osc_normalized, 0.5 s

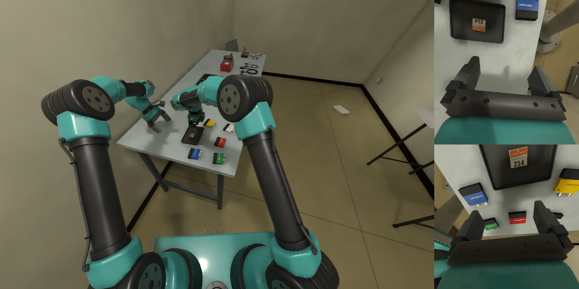R 674 84 138, 0 1 -100, 96 -28 0, 94. L 683 275 143, -19 -54 -82, -94 34 0, 92. Camera 47 -4 698, 65 -3 -76, -4 -100 0

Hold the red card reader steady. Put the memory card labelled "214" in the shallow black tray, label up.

[-0.007, -0.002, 0.005, 0.000, 0.000, 0.000, -0.99, 0.000, 0.000, 0.000, 0.000, 0.000, 0.000, -0.96]
